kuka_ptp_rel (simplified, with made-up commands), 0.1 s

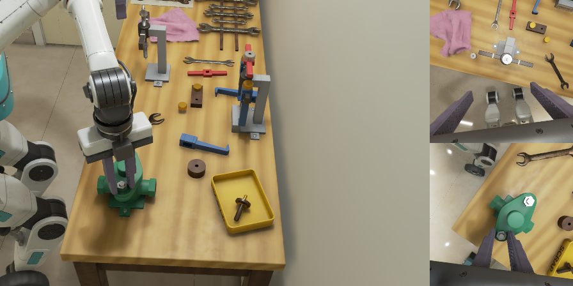R joints 122 -12 102 108 61 77 -7, 331 -491 101, 0 0 -100, 99 12 0, 27. L joints 126 7 -97 72 125 -98 66, 441 -4 237, 0 0 -100, 0 -100 0, 128. Torso joints 287. Base. Camera 249 -1085 863, 30 62 -73, 93 -36 7

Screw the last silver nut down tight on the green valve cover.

R: PTP_REL {A1 2.19, A2 0.62, A3 2.15, A4 0.12, A5 -1.91, A6 -2.20, A7 -10.41}
L: PTP_REL {A1 -0.04, A2 0.04, A3 -0.03, A4 0.17, A5 -0.03, A6 0.11, A7 0.09}
SET_torso({t1 0.9})
